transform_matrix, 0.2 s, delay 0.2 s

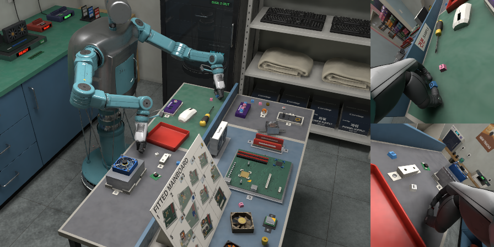R 476 -421 846, 0 0 -100, 23 -97 0, 3, tips 18 33 107, 18 57 108, 7 44 63. L 635 184 837, -1 0 -100, -64 77 0, 13, tips 17 -27 107, 17 -67 108, 6 -44 74. Base. Camera 1198 -1621 1987, -32 75 -58, 92 40 1
right matrix: 0.974 0.225 -0.005 0.476 0.225 -0.974 0.002 -0.421 -0.004 -0.003 -1.000 0.846; gripper: 0.003; thumb: 0.018 0.033 0.107; index: 0.018 0.057 0.108; middle: 0.007 0.044 0.063
left matrix: -0.765 -0.644 -0.005 0.635 -0.644 0.765 0.001 0.184 0.003 0.004 -1.000 0.837; gripper: 0.013; thumb: 0.017 -0.027 0.107; index: 0.017 -0.067 0.108; middle: 0.006 -0.044 0.074
base: 0.000 0.000 0.000

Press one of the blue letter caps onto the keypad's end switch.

right matrix: 0.894 0.448 0.002 0.474 0.448 -0.894 0.008 -0.383 0.006 -0.006 -1.000 0.907; gripper: 0.000; thumb: 0.018 0.039 0.103; index: 0.020 0.052 0.105; middle: 0.007 0.045 0.062
left gripper: 0.005; thumb: 0.017 -0.032 0.107; index: 0.019 -0.059 0.108
